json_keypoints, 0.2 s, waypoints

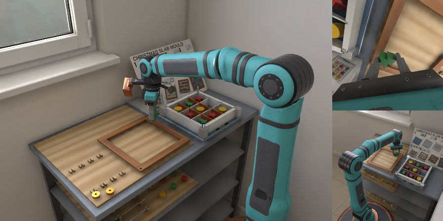R 577 -251 88, 0 1 -100, -25 97 1, 44. Camera 114 743 753, 32 -80 -51, -93 -38 1
{"arm": {"points": [576.1, -252.4, 207.7, 584.5, -282.3, 87.5, 568.5, -220.5, 87.9]}}

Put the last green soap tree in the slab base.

{"arm": {"points": [538.4, -301.6, 223.2, 533.8, -327.0, 103.2, 542.9, -276.1, 103.2]}}
